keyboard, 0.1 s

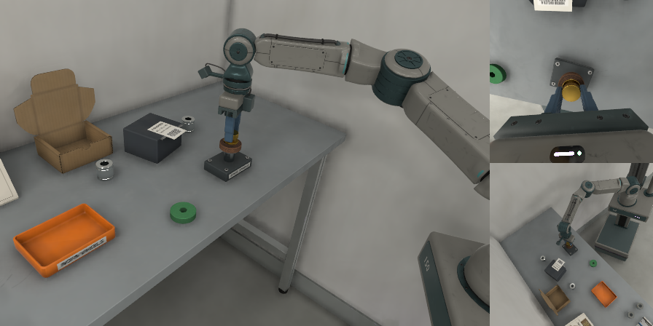R 22 466 849, 1 100 0, 30 0 95, 34. Camera 575, 7 54 84, 99 -12 0

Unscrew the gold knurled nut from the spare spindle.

> d1 w2 q1 x10
